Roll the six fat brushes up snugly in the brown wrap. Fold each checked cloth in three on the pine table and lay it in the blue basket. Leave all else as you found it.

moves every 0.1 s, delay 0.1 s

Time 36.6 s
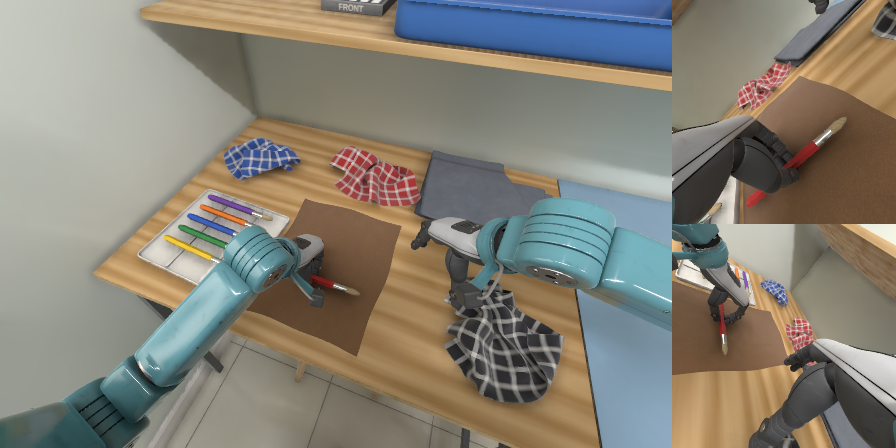C549 R546608320500600500467500594096t515488623i521606624m504606625e620572264 L492634333500600500463500407009t515464624i520441626m504441625e432612265 E509549

Lt500501500i500499500m500499500
Lt500501500i500498500m500498500
Lt500502500i500498500m500497500
Lt500502500i500497500m500497500
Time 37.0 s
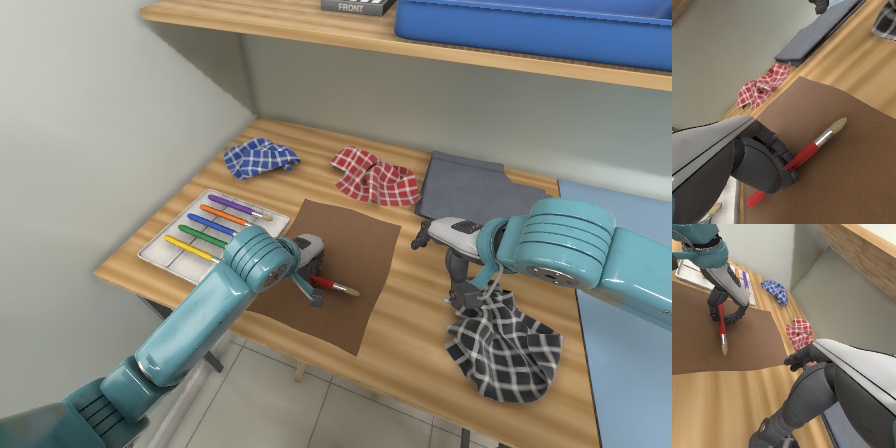C549 R546608320500600500467500594096t515488623i521606624m504606625e620572264 L492634333500600500463500407013t515466624i520439626m503439625e432612265 E509549

Lt500505500i500495500m500496500
Li500496500
Li501498500
Lm501500500
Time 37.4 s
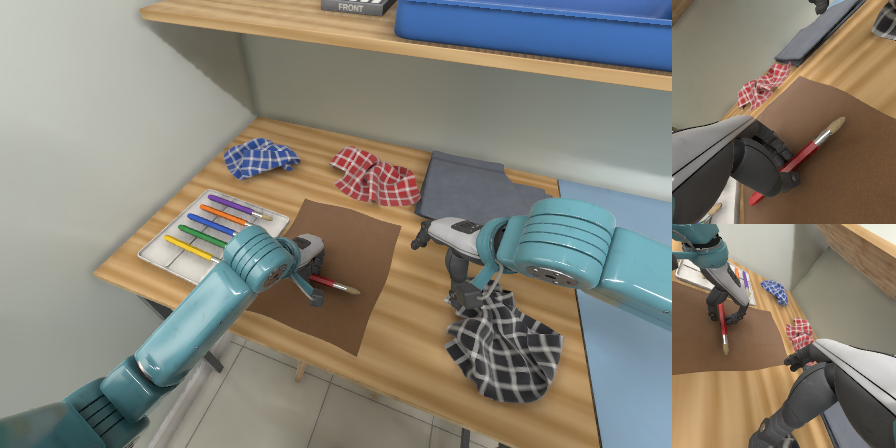C549 R546608320500600500467500594096t515488623i521606624m504606625e620572264 L492634333500600500463500407022t515471624i520434626m503435625e432612265 E509549

hold
hold
hold
L500495500
L500488500
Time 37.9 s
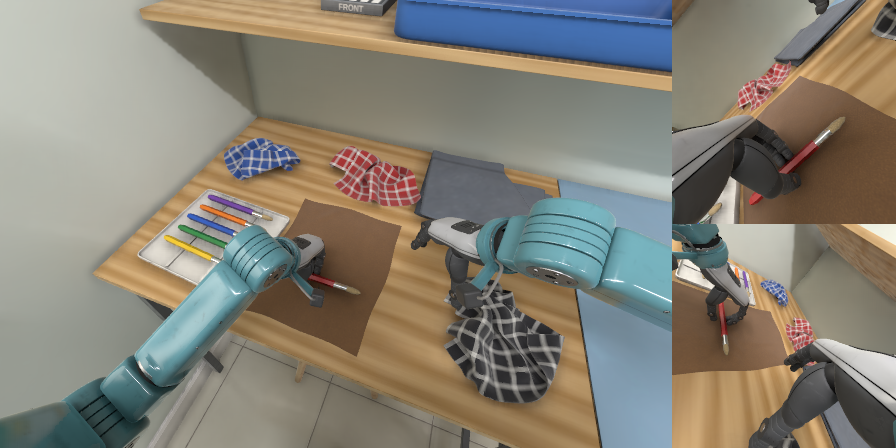C549 R546608320500600500467500594096t515488623i521606624m504606625e620572264 L492634333500600500463500407022t515471624i521434626m504435625e433611265 E509549

L499479501
L495475502
L485478504500501499500
L473486506501501499500
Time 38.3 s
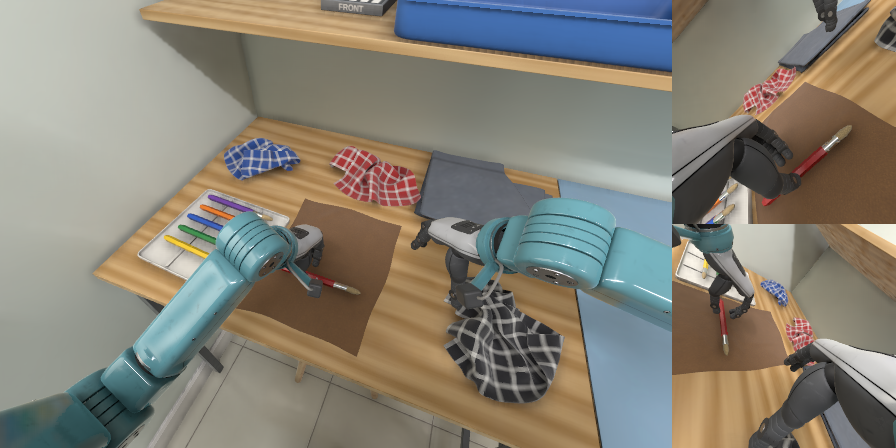C549 R546608320500600500467500594096t515488623i521606624m504606625e619572264 L491625333500600500463500407022t515471624i521434626m504435625e432610269 E509549

L464493509502501499500
L460498510502501499500
L459500510502501499500
L459499510503501499500
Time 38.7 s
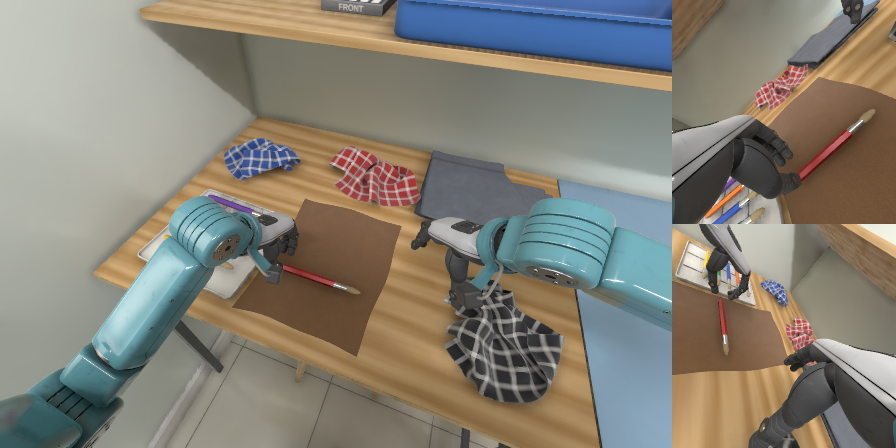C549 R546608320500600500467500594096t515488623i521606624m504606625e620572264 L473623338502600503462504408022t515471624i521434626m504435625e419607266 E509549

L458499510503501499500
L458500510503501499500
L458500510503501499500
L458500511502501499500
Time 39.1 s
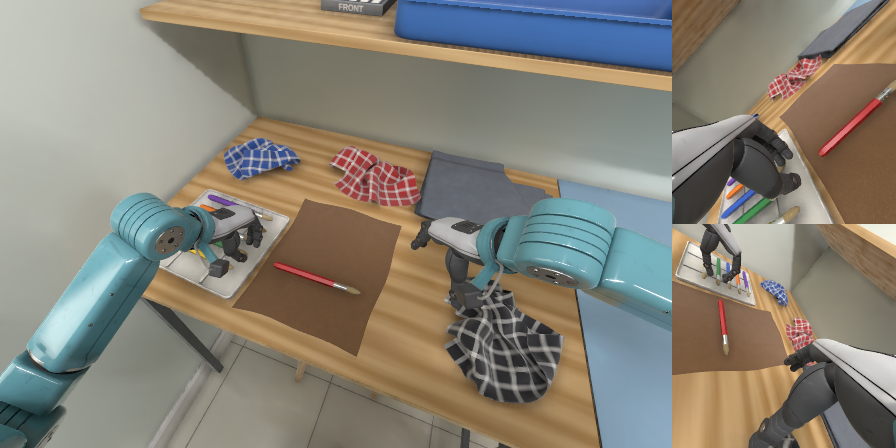C549 R546608320500600500467500594096t515488623i521606624m504606625e620572264 L456622342504600508460509409022t515471624i521434626m504435625e407603261 E509549

L458500511502501499500
L459500510503501499500
L459500510503501499500
L461502510502501499500
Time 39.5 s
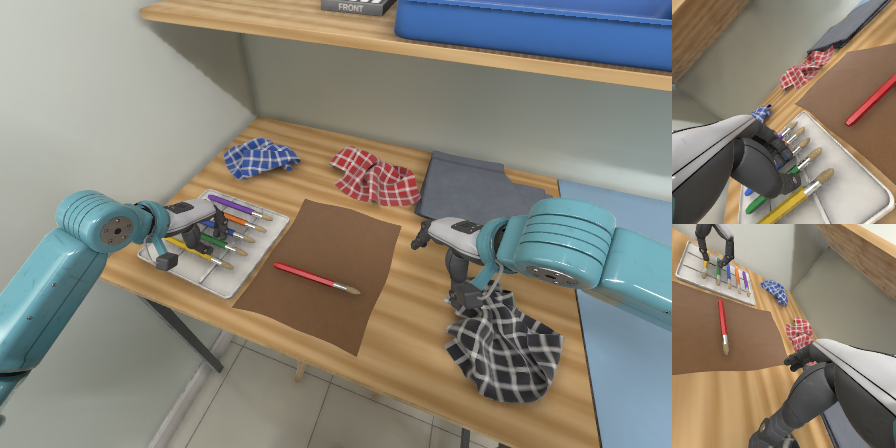C549 R546608320500600500467500594096t515488623i521606624m504606625e620572264 L440622346506599511459512410022t515471624i521434626m504435625e397597257 E509549

L471509507
L482515504501500500500
L491516502
L497514501
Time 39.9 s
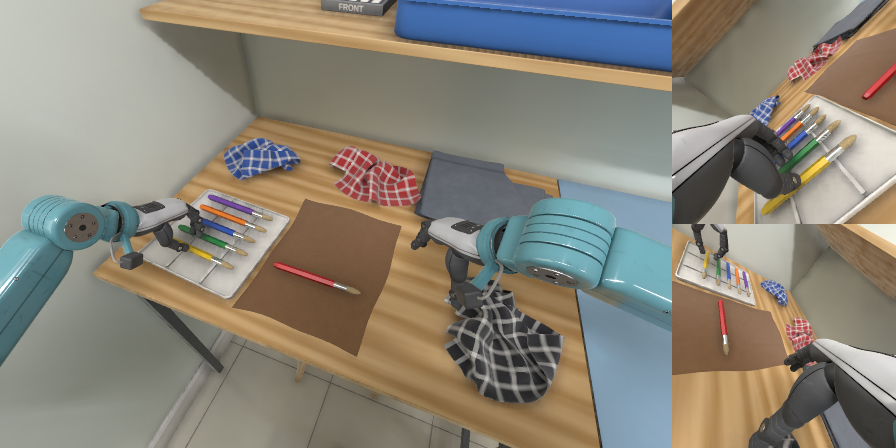C549 R546608320500600500467500594096t515488623i521606624m504606625e620572264 L429626349507599513458514410022t515471624i521434626m504435625e395595254 E509549

L500509500
hold
hold
hold
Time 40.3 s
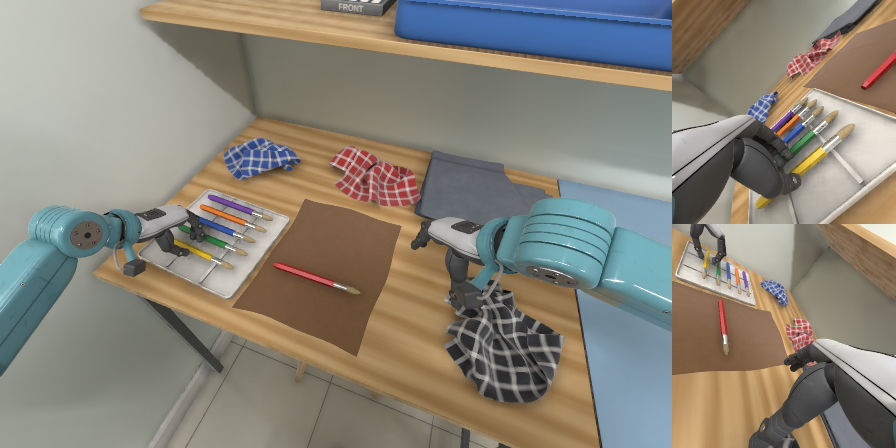C549 R546608320500600500467500594096t515488623i521606624m504606625e620572264 L429629349507599513458514410022t515471624i521434626m504435625e395596254 E509549

L501501500
L501503500
L500505500
L500506500501500500500
L500506500
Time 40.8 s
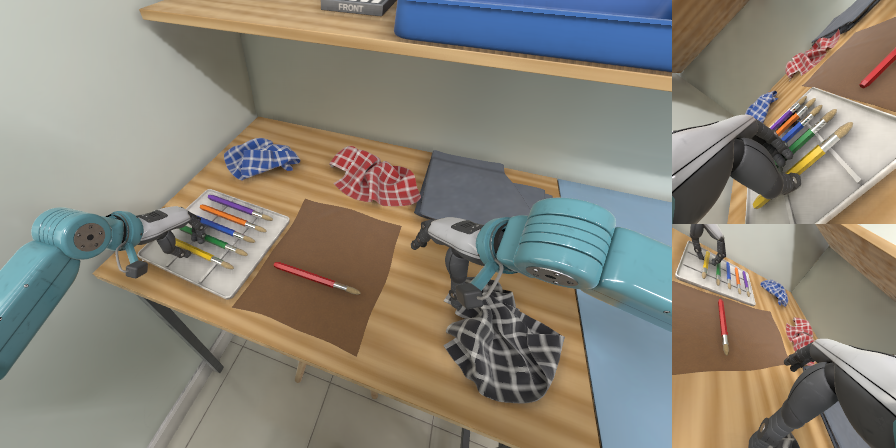C549 R546608320500600500467500594096t515488623i521606624m504606625e620572264 L429631349507599513458515410022t515471624i521434626m504435625e396597253 E509549

L500506499
L500505500500500501500
hold
hold
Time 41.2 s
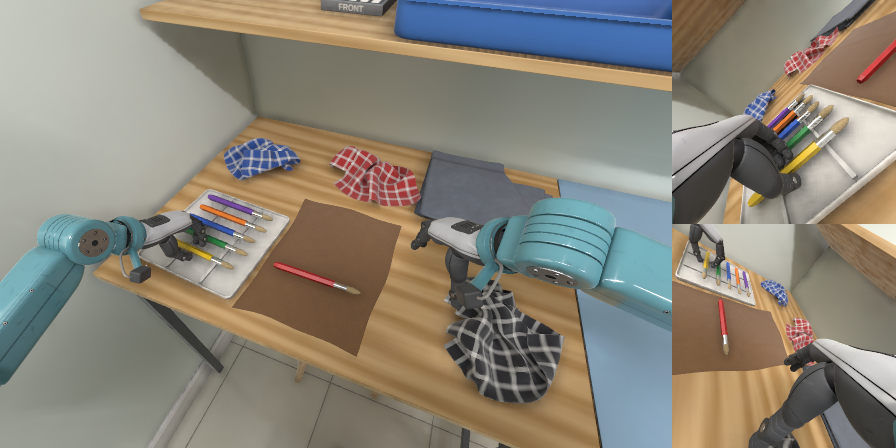C549 R546608320500600500467500594096t515488623i521606624m504606625e620572264 L429633349506599514458515410022t515472624i521434626m504435625e396597253 E509549

L500500500
hold
Lt500495500i500506499m500504500
Li500507499
Lt500495500i500506500m500505500
Lt500495500i500504500m500505500
Lt500501500i500499500m500505500
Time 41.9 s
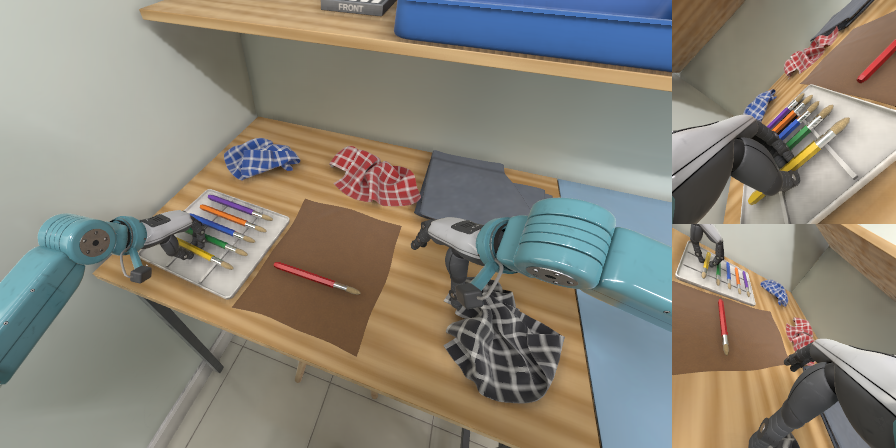C549 R546608320500600500467500594096t515488623i521606624m504606625e620572264 L429633349506599514458515410013t515467625i521440626m504439626e396597253 E509549

Lt501494498i500504498m500501499
Lt502486495i499509497m500503498
Lt502479493i499512496m500505497
Lt502482494i499512496
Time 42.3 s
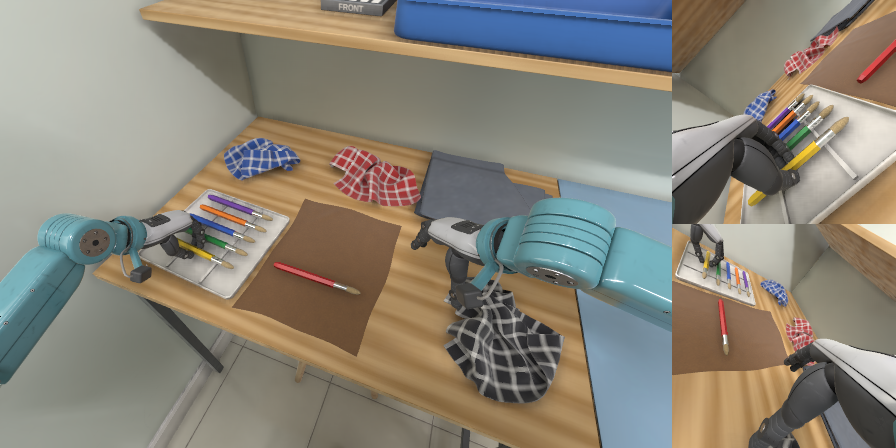C549 R546608320500600500467500594096t515488623i521606624m504606625e620572264 L429633349506599514458515410009t515465624i521441625m504440625e396597253 E509549

Li499513495m500506497
hold
hold
L500495500
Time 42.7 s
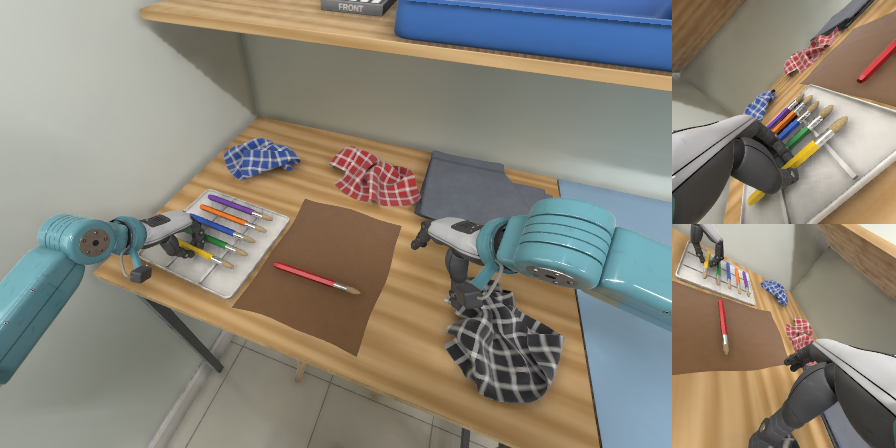C549 R546608320500600500467500594096t515488623i521606624m504606625e620572264 L429633349506599514458515410008t515464624i521442625m504441625e396597253 E509549

L501489500
L503482500
L507478499
L517482498
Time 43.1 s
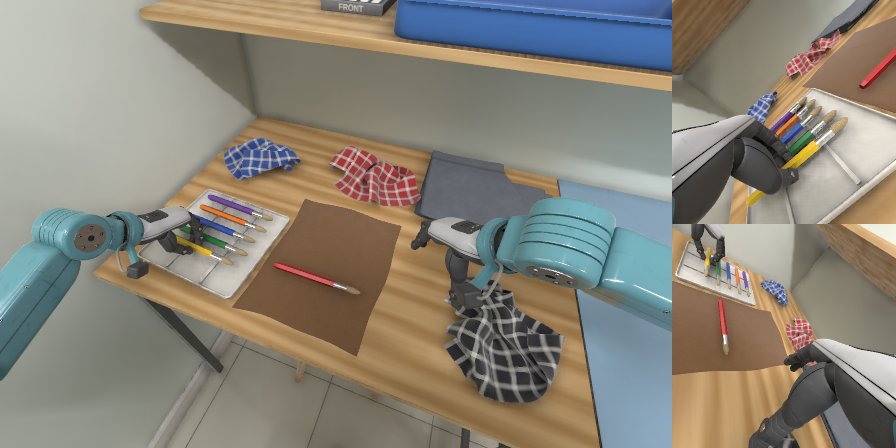C549 R546608320500600500467500594096t515488623i521606624m504606625e620572264 L430627349506599514458515410008t515464624i521442625m504441625e395596254 E509549

L528488498
L536494498500499499500e518513508
L540498497
L541500496500499500500
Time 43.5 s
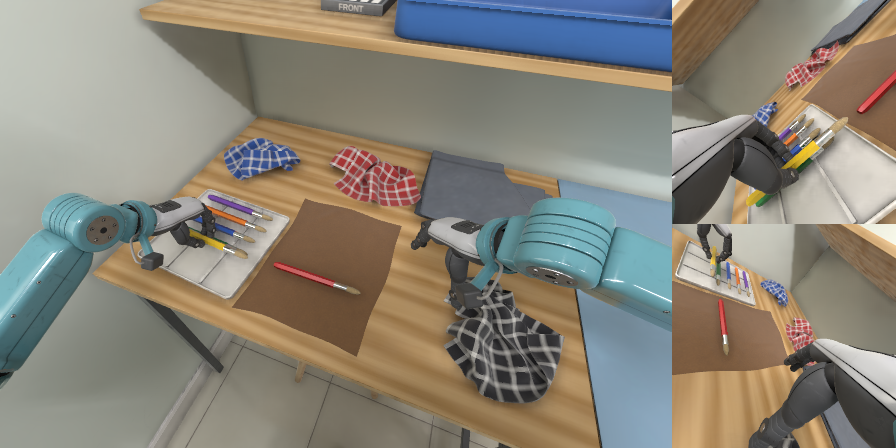C549 R546608320500600500467500594096t515488623i521606624m504606625e620572264 L445623348506599514459515410008t515464624i521442625m504441625e401600258 E509549

L541499496500499500500
L541500497
L541500497500499499500t501483494
L541500497
